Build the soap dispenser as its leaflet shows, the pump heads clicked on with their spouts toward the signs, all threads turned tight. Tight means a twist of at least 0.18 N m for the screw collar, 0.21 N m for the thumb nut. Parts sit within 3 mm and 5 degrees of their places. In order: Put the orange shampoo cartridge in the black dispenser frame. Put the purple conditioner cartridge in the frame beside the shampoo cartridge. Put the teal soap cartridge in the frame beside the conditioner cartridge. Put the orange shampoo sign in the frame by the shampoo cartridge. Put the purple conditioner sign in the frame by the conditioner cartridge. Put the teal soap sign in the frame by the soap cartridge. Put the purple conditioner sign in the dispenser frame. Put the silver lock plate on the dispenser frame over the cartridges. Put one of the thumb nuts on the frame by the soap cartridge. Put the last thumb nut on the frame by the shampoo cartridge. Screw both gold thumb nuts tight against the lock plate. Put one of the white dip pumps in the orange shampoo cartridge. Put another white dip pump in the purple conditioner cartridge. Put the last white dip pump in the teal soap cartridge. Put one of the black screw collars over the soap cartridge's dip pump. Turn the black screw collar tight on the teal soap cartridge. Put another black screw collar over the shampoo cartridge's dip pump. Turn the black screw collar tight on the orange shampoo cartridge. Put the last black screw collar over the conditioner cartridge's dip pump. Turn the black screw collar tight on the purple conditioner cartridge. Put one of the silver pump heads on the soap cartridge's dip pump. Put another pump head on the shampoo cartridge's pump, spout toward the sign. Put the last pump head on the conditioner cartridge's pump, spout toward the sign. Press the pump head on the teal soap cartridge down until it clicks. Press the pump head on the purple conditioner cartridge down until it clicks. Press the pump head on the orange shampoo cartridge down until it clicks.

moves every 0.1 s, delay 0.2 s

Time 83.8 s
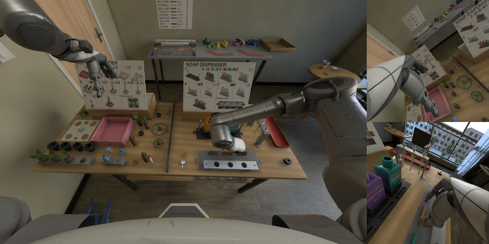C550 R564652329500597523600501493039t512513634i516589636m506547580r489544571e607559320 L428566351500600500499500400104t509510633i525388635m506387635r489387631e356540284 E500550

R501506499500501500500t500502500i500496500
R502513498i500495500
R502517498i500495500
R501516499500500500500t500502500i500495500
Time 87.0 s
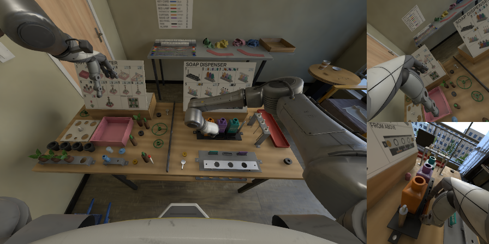C550 R538657356501597523600501493027t514520634i517578635m507548568r489546560e582564330 L428566351500600500499500400104t509510633i525388635m506387635r489387631e356540284 E500550

Rt501517497
Rt501517497
Rt501517497
Rt501517497
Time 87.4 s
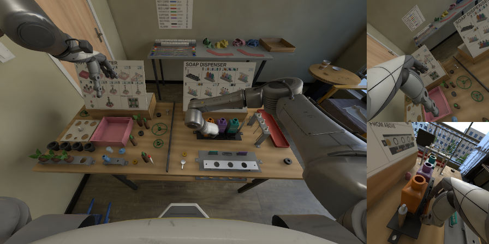C550 R538657356501597523600501493028t514520634i517578635m507548568r489547560e582565330 L428566351500600500499500400104t509510633i525388635m506387635r489387631e356540284 E500550

Rt501517497
Rt501518497
R502500499t501518497
Rt501517497
R501499499t501517497
Rt501517497
Rt501517497
R501500499499501500500t501517497
R502500500498501500500t501517497
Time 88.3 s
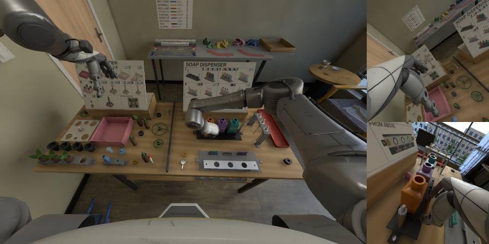C550 R539657356501597523600501493027t514520634i517579635m507548568r489547560e582565329 L428566351500600500499500400104t509510633i525388635m506387635r489387631e356540284 E500550

R502501500498501499500t501517497
R502502500t501517497
R501504499t501517497
R501504499t501517497
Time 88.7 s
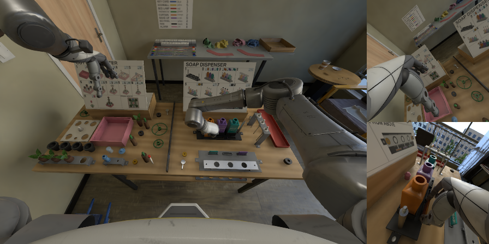C550 R539657356501598521600500491027t514520634i517579635m507548568r489547560e581565329 L428566351500600500499500400104t509510633i525388635m506387635r489387631e356540284 E500550

R501503499t501517497
Rt501517497
Rt501517497
Rt501517497
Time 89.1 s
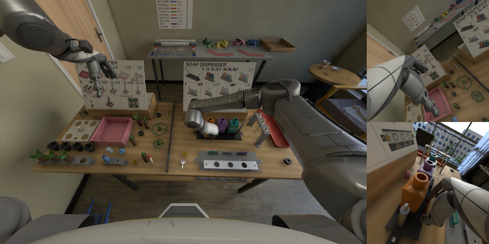C550 R539659357502598521600500491027t514520634i517579635m507548568r489547560e581567329 L428566351500600500499500400104t509510633i525388635m506387635r489387631e356540284 E500550

Rt501517497
R501500499t501517497
R501503499t501517497
R501505499t501517497
R501505499t501517497
R501503499t501517497
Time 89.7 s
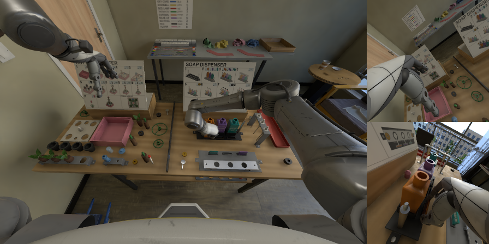C550 R539660357502598521600500491027t514520634i517579635m507548568r489547560e581567329 L428566351500600500499500400104t509510633i525388635m506387635r489387631e356540284 E500550

Rt501517497
Rt501517497
Rt501518497
Rt501518497
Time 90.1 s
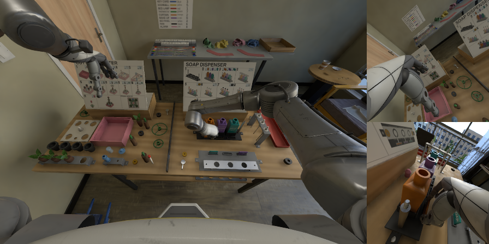C550 R539662357502598521600500491027t514520634i517579635m507548568r489547560e580568329 L428566351500600500499500400104t509510633i525388635m506387635r489387631e356540284 E500550

Rt500509499i500491499
Rt500499500i500499500
Ri500501500
Rt500499500
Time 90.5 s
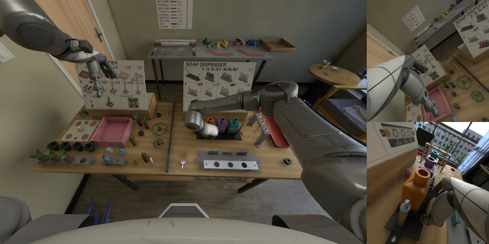C550 R539662357502598521600500491028t513520634i516579635m507548568r489547560e580568329 L428566351500600500499500400104t509510633i525388635m506387635r489387631e356540284 E500550

R500499499i500501500
Rt500499500
Rt499495500i500505500m500500501r500500501
R501499499t499493500i500510500m500499506r500498505
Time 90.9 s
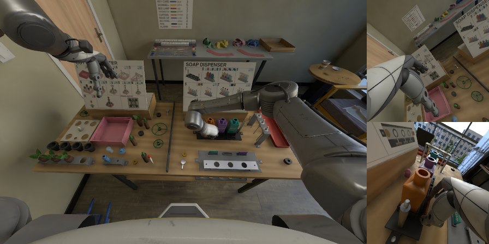C550 R539662357502598521600500491031t513518634i516581635m507548568r489547560e580568329 L428566351500600500499500400104t509510633i525388635m506387635r489387631e356540284 E500550

Rt499492500i500512500r500497507
Ri500507500m500500507r500497507
Rm500500506r500499506
Rm500500506
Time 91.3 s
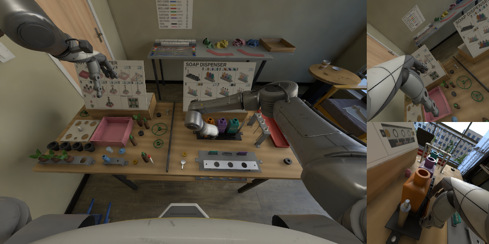C550 R539662357502598521600500491043t512511634i516592635m507547573r489544566e580568329 L428566351500600500499500400104t509510633i525388635m506387635r489387631e356540284 E500550

hold
Rr500500501
hold
R501499499
R501494499
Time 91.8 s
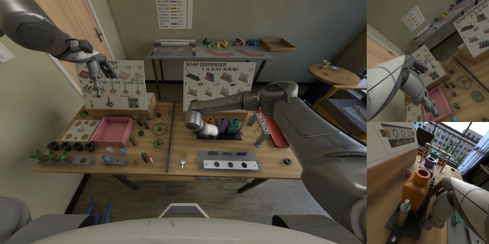C550 R539662357502598521600500491045t512509634i516593635m507547580r489543571e580568329 L428566351500600500499500400104t509510633i525388635m506387635r489387631e356540284 E500550

R501485499
R508478495
R520476487
R534479479
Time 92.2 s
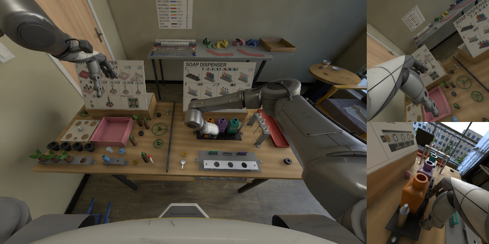C550 R539657356502598521600500491045t512509634i516592635m507547580r489543571e581566329 L428566351500600500499500400104t509510633i525388635m506387635r489387631e356540283 E500550

R545485473
R550490469500499500500
R551492468
R551492468500500500500
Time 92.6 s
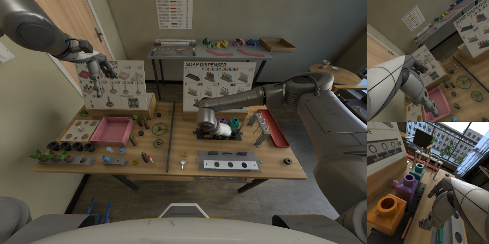C550 R554650347501598522600501492045t512509634i516592635m507547580r489543571e595558326 L428566351500600500499500400104t509510633i525388635m506387635r489387631e356540284 E500550

R550491469500500500500
R547495470
R540502474
R528510482500500500500
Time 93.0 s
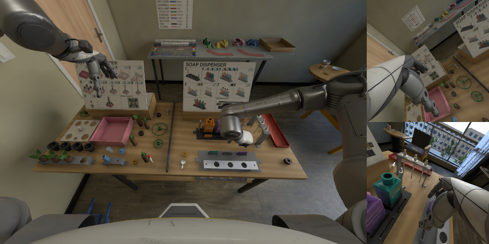C550 R576646334501597522600501493045t512509634i516593635m507547580r489543571e615551315 L428566351500600500499500400104t509510633i525388635m506387635r489387631e355540284 E500550

R513516492
R503514498
R500507500
hold
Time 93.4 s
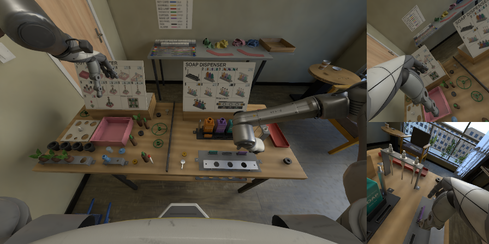C550 R585651328500597522600501493045t512509634i516593635m507547580r489543571e624551307 L428566351500600500499500400104t509510633i525388635m506387635r489387631e355540284 E500550

R500499498
hold
hold
hold
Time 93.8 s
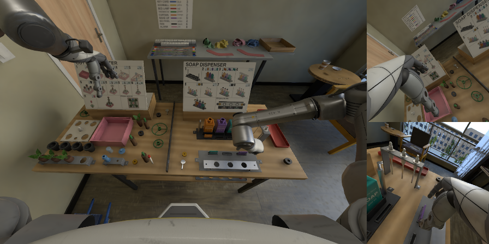C550 R585652328500597522600501493045t512509634i516592635m507547580r489543571e624552307 L428566351500600500499500400104t509510633i525388635m506387635r489387631e355540284 E500550

R499499500
hold
hold
hold
R501507498t500501500i500496500
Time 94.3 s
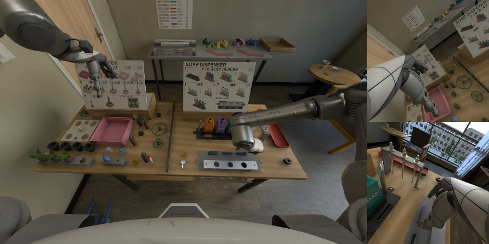C550 R585652328500598522600501493045t512509634i516592635m507547580r489543571e624552308 L428566351500600500499500400104t509510633i525388635m506387635r489387631e355540284 E500550

R501514498t500502500i500495500
R501517498i500495500
R501516499t500502500i500495500
R501516499t500502500i500495500
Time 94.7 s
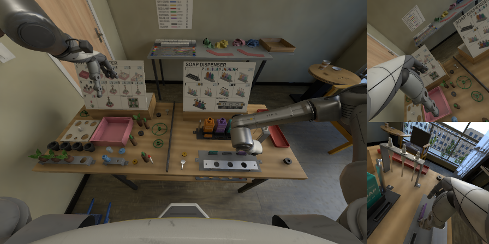C550 R585656328501598522600501493042t512510634i516589635m507547580r489543571e623555308 L428566351500600500499500400104t509510633i525388635m506387635r489387631e355540284 E500550

R500514499i500495500
R500508499t500502500i500495500
Ri500495500
R501499499500501500500t501502500i500495500
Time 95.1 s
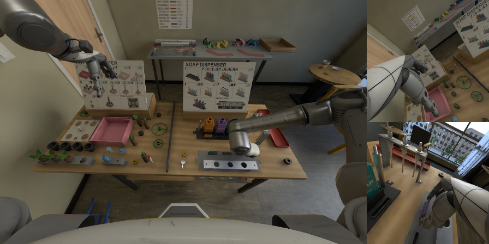C550 R585663328500598522600501493037t512512634i516583635m507547580r489543571e622560309 L428566351500600500499500400104t509510633i525388635m506387635r489387631e355540284 E500550

Rt501503500i500499500
R500499499i500501500
Rt501504500
Rt501504500
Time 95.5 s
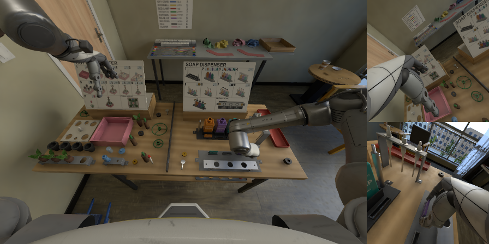C550 R585663328501598522600501492033t513514634i516580636m507547580r489543571e622560309 L428566351500600500499500400104t509510633i525388635m506387635r489387631e355540284 E500550

Rt501505500
Rt501505500
hold
Ri500496500
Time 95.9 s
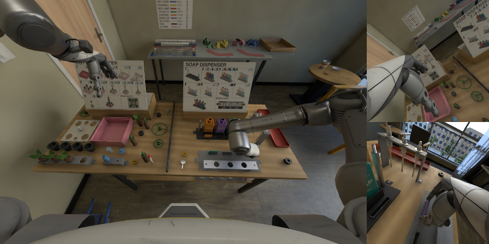C550 R585663328501598522600501492030t513519634i516581636m507547580r489543571e622560309 L428566351500600500499500400104t509510633i525388635m506387635r489387631e355540284 E500550

Rt500508498i501488498m500500498r500500498
R500498499t501514497i502482496m500500496r500500497
R500493499t501516497i502482496r500500497e497494503
R499486500t501518497m500500497r500500497
R494480505t501518497m500500497r500500497
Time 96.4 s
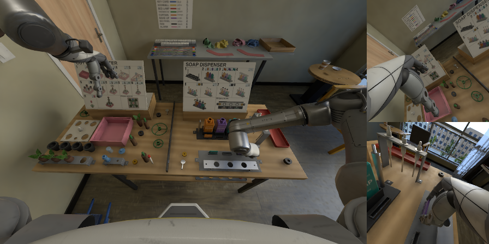C550 R585663328501598522600501492027t514520634i517579635m507547578r489543569e622560309 L428566351500600500499500400104t509510633i525388635m506387635r489387631e355540284 E500550

R487477512t501518497m500500497r500500497
R475483525501500500500t501518497m500500497r500501497
R463490536t501518497m500500497r500501497
R458494540t501518497m500500497r500501497
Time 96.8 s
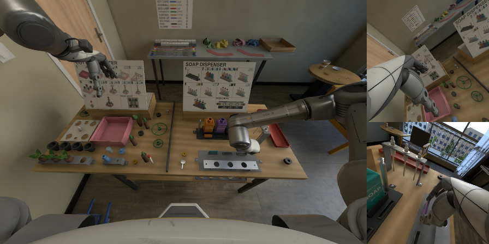C550 R582655331501598522600501492027t514520634i517579635m507547574r489543565e620554310 L428565351500600500499500400104t509510633i525388635m506387635r489387631e355540284 E500550

R458495539t501518497m500500497r500501497
R462499535t501518497m500500497
R469505529t501518497m500501498r500501499
R482511517t501518497m500501498r500502499
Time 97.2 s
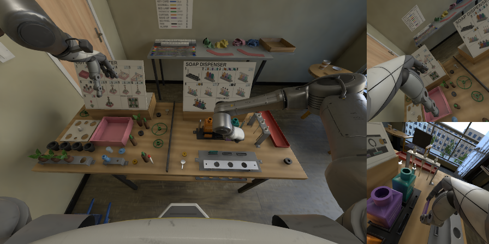C550 R566652347501597522600501492027t514520634i517579635m507547570r489545562e606556320 L428566351500600500499500400104t509510633i525388635m506387635r489387631e356540284 E500550

R495514505t501518497
R502510499t501518497
R503504498t501518497
R501500498501500500500t501518497
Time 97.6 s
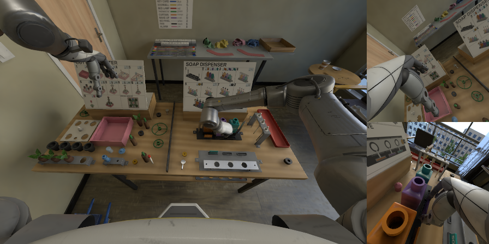C550 R557656355501597522600501492027t514521634i517579635m507548568r489547560e597561325 L428566351500600500499500400104t509510633i525388635m506387635r489387631e356540283 E500550

Rt501518496
Rt501518496
Rt501518496
R501499500t501517497
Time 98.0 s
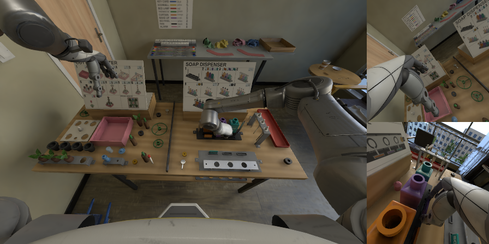C550 R557657355501597523600501492027t514521634i517579635m507548568r489547560e597561325 L428566351500600500499500400104t509510633i525388635m506387635r489387631e356540284 E500550

R502499501498499501500t501517497
R503500502497499501500t501517497
R502502501t501517497
R501503499499500500500t501517497
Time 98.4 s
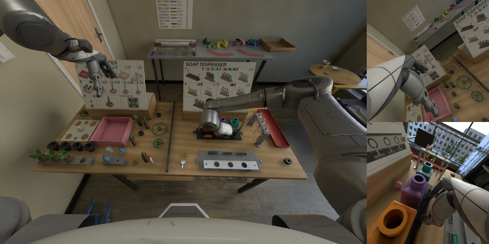C550 R557657356501598522600501493027t514521634i517579635m507548568r489547560e597561325 L428566351500600500499500400104t509510633i525388635m506387635r489387631e356540284 E500550

R501504499t501517497
R501504499t501517497
Rt501517497
Rt501517497
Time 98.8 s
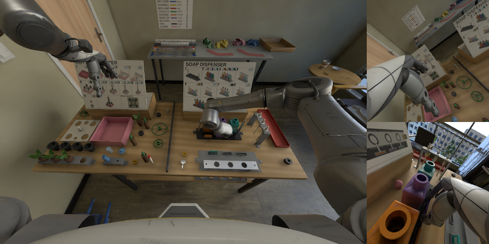C550 R558659356500598520600501493027t514521634i517579635m507548568r489547560e597562325 L428566351500600500499500400104t509510633i525388635m506387635r489387631e356540284 E500550

Rt501517497
Rt501517497
Rt501517497
R501502499t501517497
